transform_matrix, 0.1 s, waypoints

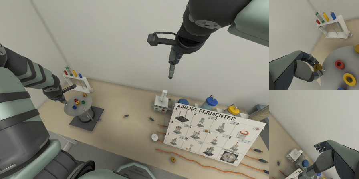R 457 -22 512, 0 0 -100, 100 0 0, 81, tips 13 -10 103, 18 89 104, 3 90 105, -11 90 102. L 354 555 219, 0 -1 -100, -26 -96 1, 18, tips 13 -23 104, 20 -54 105, 5 -53 105, -8 -37 47. Base. Camera 130 24 718, 66 19 -73, 28 -96 0
right matrix: -0.001 1.000 -0.002 0.457 1.000 0.001 -0.002 -0.022 -0.002 -0.002 -1.000 0.512; gripper: 0.081; thumb: 0.013 -0.010 0.103; index: 0.018 0.089 0.104; middle: 0.003 0.090 0.105; ring: -0.011 0.090 0.102
left matrix: 0.965 -0.264 0.000 0.354 -0.264 -0.965 -0.005 0.555 0.001 0.005 -1.000 0.219; gripper: 0.018; thumb: 0.013 -0.023 0.104; index: 0.020 -0.054 0.105; middle: 0.005 -0.053 0.105; ring: -0.008 -0.037 0.047
base: 0.000 0.000 0.000

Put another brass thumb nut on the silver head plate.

right matrix: 0.000 1.000 -0.001 0.457 1.000 0.000 -0.001 -0.023 -0.001 -0.001 -1.000 0.512
left matrix: 0.965 -0.264 0.000 0.353 -0.264 -0.965 -0.004 0.554 0.001 0.004 -1.000 0.214; gripper: 0.003; thumb: 0.014 -0.037 0.100; index: 0.019 -0.046 0.102; middle: 0.005 -0.048 0.103
base: 0.001 0.001 0.000
